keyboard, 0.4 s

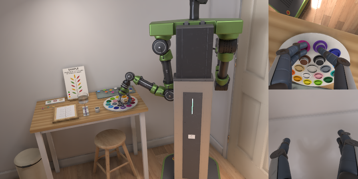R 706 592 2178, 20 12 97, 3 -99 12, 126, tips 0 -75 146, 12 74 147, -12 74 147. L -139 903 1796, 3 100 3, -92 4 -40, 28, tips 0 21 143, 12 -24 146, -12 -24 147. Base. Camera 1746, -3 40 92, 100 7 0

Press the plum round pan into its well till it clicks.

R> w1 L> d1 r26 w5 z31 thumb 0 15 0 index 0 -9 0 middle 0 -8 0
